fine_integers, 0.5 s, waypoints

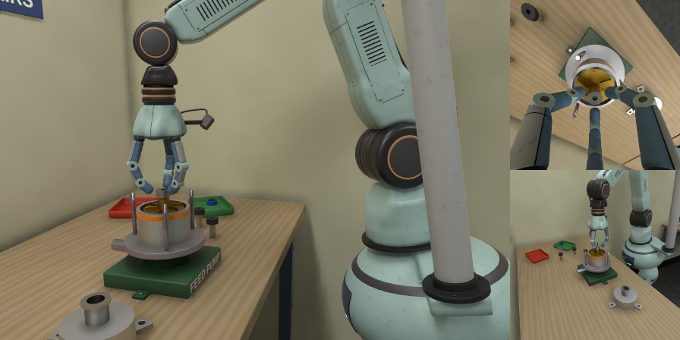R 379 150 178, 0 0 -100, -15 99 0, 35, tips 0 -25 146, 22 13 146, -22 13 147. Base. Camera 26 799 356, 25 -95 -20, -97 -26 0
37891,15004,17821,-2404,31304,19,3469,0,-2522,14635,2186,1275,14642,-2219,1259,14673,0,0,0

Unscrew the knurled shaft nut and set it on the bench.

37865,15003,17816,15474,27396,-4,3473,0,-2605,14662,2222,1321,14652,-2283,1297,14688,-17,15,0
